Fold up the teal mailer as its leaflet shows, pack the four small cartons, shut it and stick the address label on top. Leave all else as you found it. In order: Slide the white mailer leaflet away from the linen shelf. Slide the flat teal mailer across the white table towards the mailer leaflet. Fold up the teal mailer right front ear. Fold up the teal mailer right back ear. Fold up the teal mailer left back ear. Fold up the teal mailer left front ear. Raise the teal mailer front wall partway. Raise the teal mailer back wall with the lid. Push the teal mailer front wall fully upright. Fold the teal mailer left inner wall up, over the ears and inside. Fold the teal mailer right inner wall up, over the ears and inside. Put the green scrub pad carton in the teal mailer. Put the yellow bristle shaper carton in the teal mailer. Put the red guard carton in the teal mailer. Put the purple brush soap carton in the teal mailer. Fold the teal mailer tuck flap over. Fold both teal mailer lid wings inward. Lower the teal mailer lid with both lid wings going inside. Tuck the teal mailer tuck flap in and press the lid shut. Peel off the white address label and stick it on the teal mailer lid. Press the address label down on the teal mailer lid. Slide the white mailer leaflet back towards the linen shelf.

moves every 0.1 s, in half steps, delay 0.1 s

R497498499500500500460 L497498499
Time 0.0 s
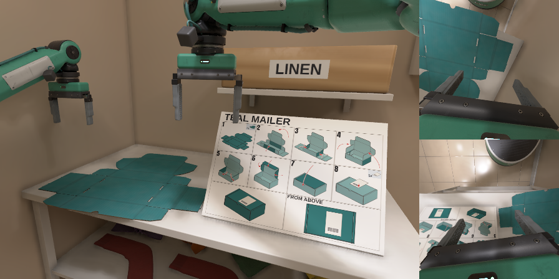C515 R496527379499600499401499517110e553481305 L388544449500600500402501518110e347524373

R485508506500512491460
R464524517501528479460
R448538530499542471463e454542594
R442544537498550465500e448522613
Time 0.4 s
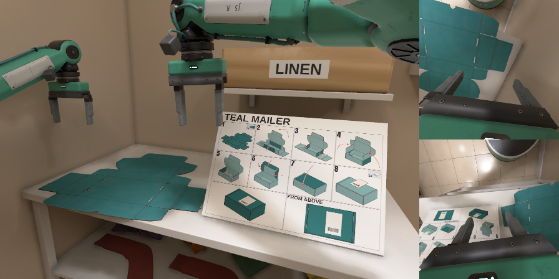C515 R491532382511599498407511534070e547487315 L388544449500600500402500518110e347524373

R449544540498552462500e445500619
R458542540499550464500e442486614 L498498496
R473542539499550464500e440478606
R485542540499552464500e438472598
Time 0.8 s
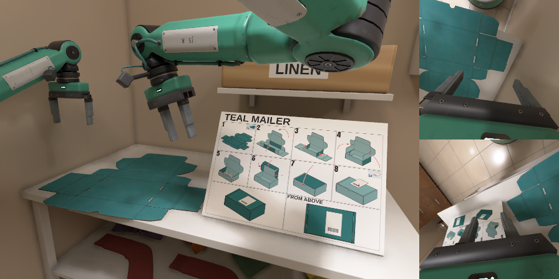C515 R482542391536593487432535565049e535485339 L388544449500600500402500518110e347524373

R495544543498552465500e435470591
R504544547498552465500e430468586
R513542552499550464500e420470585
R518542556499550464500e414474577
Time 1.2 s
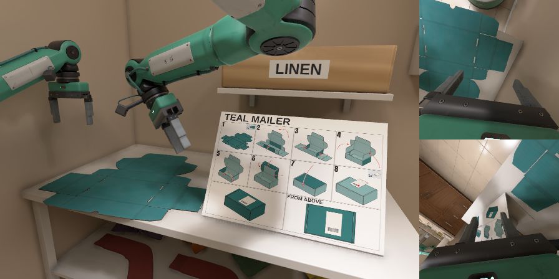C515 R483551402551580469473549583049e521478358 L388544449500600500402500518110e347524373

R525542561499550464500e399482575
R531540563499548467500e388496567
R537534562499544469500e384516554
R538528555500536473500e387538534
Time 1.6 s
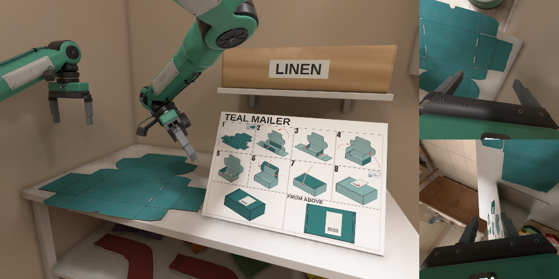C515 R491560417555564447521551583049e498477372 L388544449500600500402500518110e347524373

R530520536500524482500
R516510514501512493500
hold
hold
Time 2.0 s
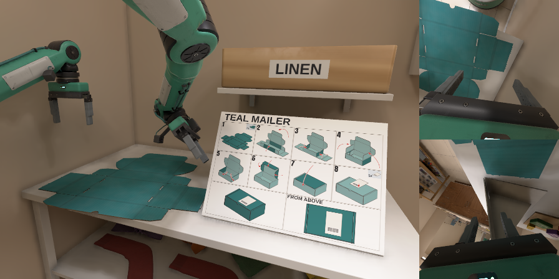C515 R494562421554561442531549581049e487482374 L388544449500600500402501518110e347524373

hold
hold
hold
R499496494
R498496492
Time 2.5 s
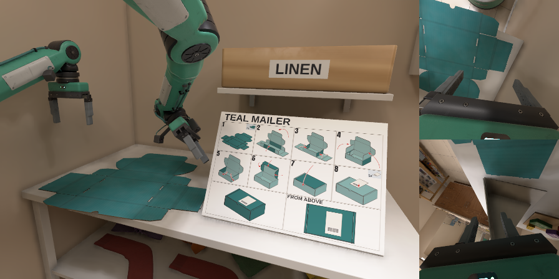C515 R494562421554562443530549582049e488482374 L388544449500600499402501518110e347524373

hold
hold
hold
R512510485500500500484
R524524472
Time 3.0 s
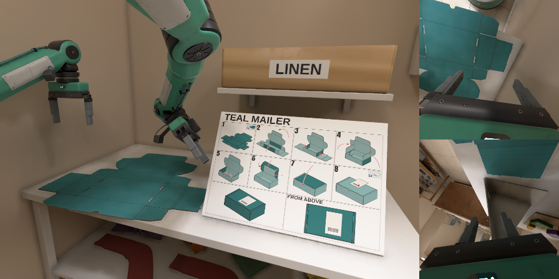C515 R494563421554562443530549582049e490482373 L388544449500600499402501518110e347524373

R533534465
R533534465
R532532465
R527526470
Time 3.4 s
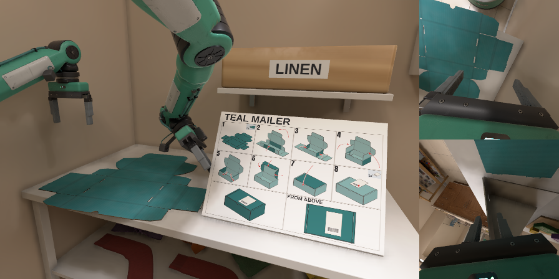C515 R501570414554562443530550581033e496485370 L388544449500600500402501518110e347524373

R515514481
hold
hold
R497498499500500500466
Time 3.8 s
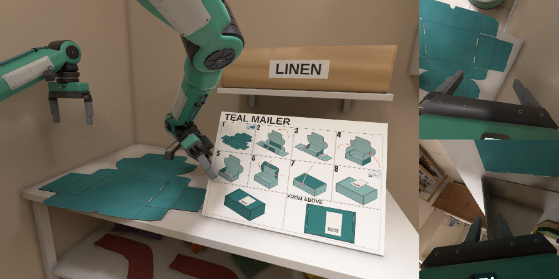C515 R504573411554562443530550582033e498486369 L388544449500600500402500518110e347524373

R499498498
hold
hold
hold
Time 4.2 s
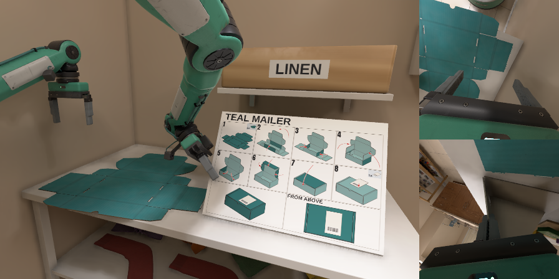C515 R504573411554561442530550581003e498486369 L388544449500600500402501518110e347524373

hold
R500498496
R506498495
R510498493
R512498494
R511498492
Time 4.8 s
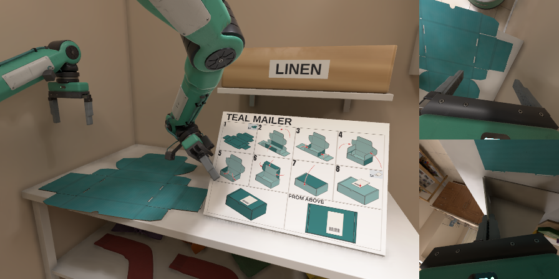C515 R505573411554562443530550581003e499486368 L388544449500600500402501518110e347524373

R511498492
R508498494
hold
R501496497
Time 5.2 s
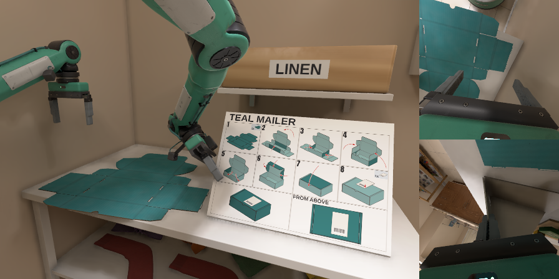C515 R507573410554562443530550581003e501485368 L388544449500600500402501518110e347524373

hold
hold
hold
hold
hold
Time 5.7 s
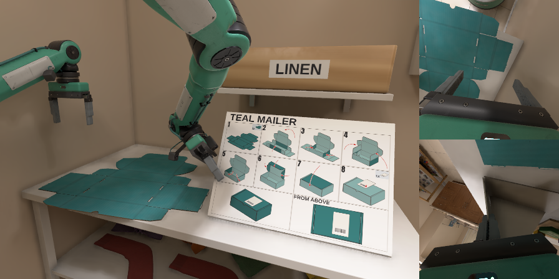C515 R507573410554562443530550582003e501485368 L388544449500600500402500518110e347524373

hold
R518496479500496500500
R540494459500492500500
R559494440502488499500
R566496432501486497500
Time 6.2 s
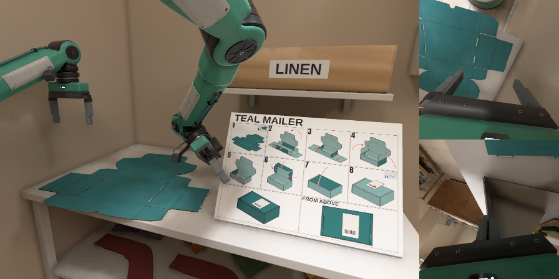C515 R514573403557562446525549584003e512481363 L388544449500600499402501518110e347524373

R567498429499484498500
R565496430499482498500
R563496426501482497500
R562496425501480497500
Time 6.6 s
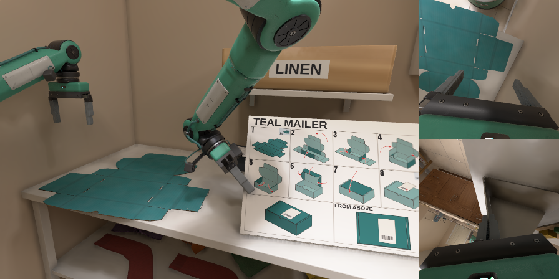C515 R529573388564563455513549586003e528475352 L388544449500600499402500518110e347524373

R560494426499480498500
R558494425498478496500
R558496425500476496500e552490432
R557494427500476496500e552496423
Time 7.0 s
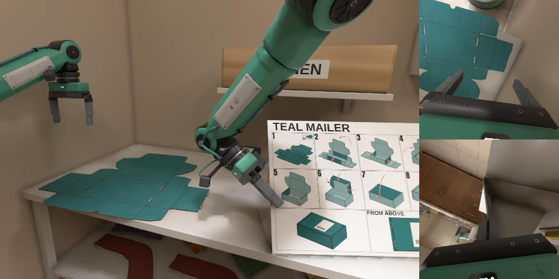C515 R542573373571563467497549587003e541471338 L388544449500600499402500518110e347524373

R558496425501476497500e554498409
R558494425501474497500e545496413
R558496425500472496500e540486413
R559496426500472496500e538488404
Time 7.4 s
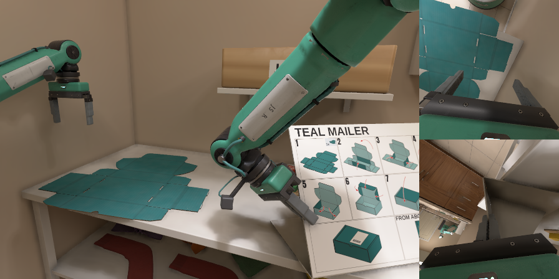C515 R555573357576563483478549584003e552468318 L388544449500600500402500518110e347524373

R560496428501472497500e532492397
R556494430503472496500e526492394
R548494441503474496500
R539494453500480496500
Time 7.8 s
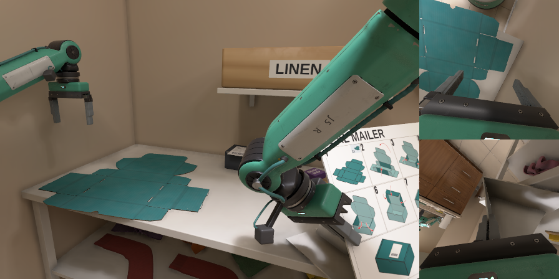C515 R567573343578563501460549577003e558465295 L388544449500600500402500518110e347524373

R521494475500490496500
R504496491503498496500
hold
hold
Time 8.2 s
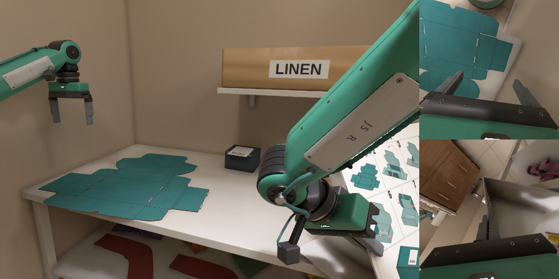C515 R570573340578563504456549575003e559464291 L388544449500600499402500518110e347524373

R497494499503500496537
hold
hold
hold
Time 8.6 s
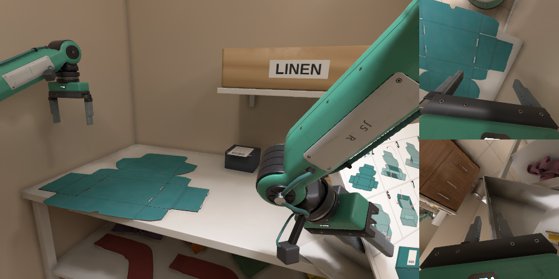C515 R569573340579562505457549575040e559464291 L388544449500600500402500518110e347524373

R499498498
hold
R495494498
R477482494
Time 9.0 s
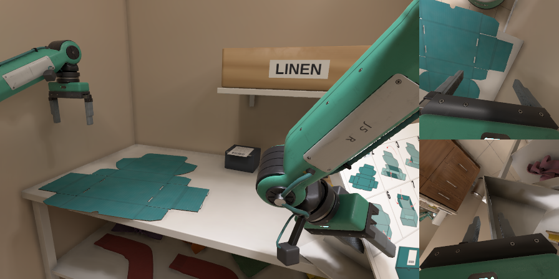C515 R569573340579561505457549575040e559464291 L388544449500600500402500518110e347524373

R453464493
R429444494
R415428502499498503500
R416424512492484515500
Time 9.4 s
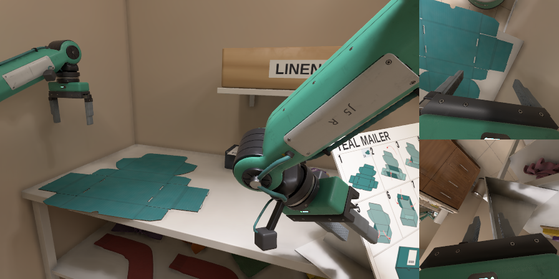C515 R556562339578562505456549575040e559462288 L388544449500600500402500518110e347524373

R427426520484472529500
R440434523479464538500
R445438524478462541500
R442436528479460542500
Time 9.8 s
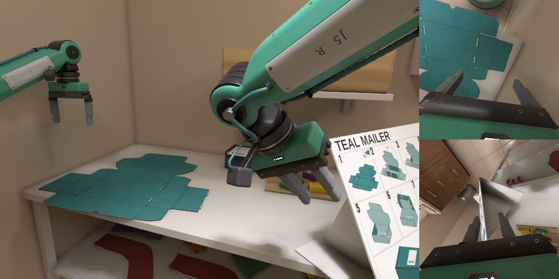C515 R543548344558581511428543555040e559456274 L388544449500600500402500518110e347524373

R437430535479460542530
R435428541479460542500
R435428545478460541500
R437430549478462541500
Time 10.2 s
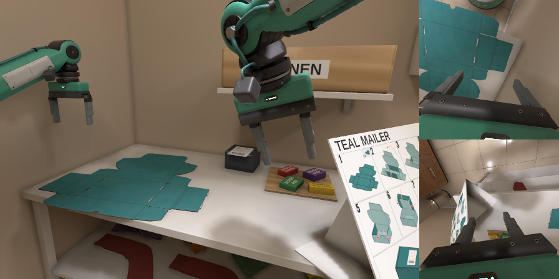C515 R529534352527596510406523525070e559453269 L388544449500600500402500518110e347524373

R440432549480464540500
R450444542484470533500
R464460530490478523500
R481478515495490512500
